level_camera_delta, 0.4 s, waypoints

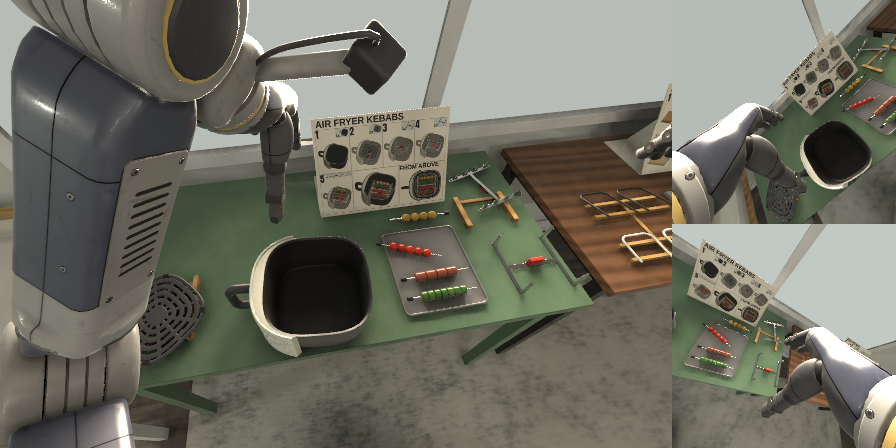R 406 256 253, 0 100 0, 4 0 100, 96, tips 15 -12 123, 21 106 124, 4 106 125, -13 107 122, -28 104 102. L -61 247 261, 0 100 0, -4 0 -100, 96, tips 15 12 123, 21 -106 124, 4 -106 125, -13 -107 122, -28 -104 102. Base. Camera 1573, 0 80 60, 100 0 0

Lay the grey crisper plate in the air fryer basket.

R502499497500500500500 L502498497500500500500 B520506518
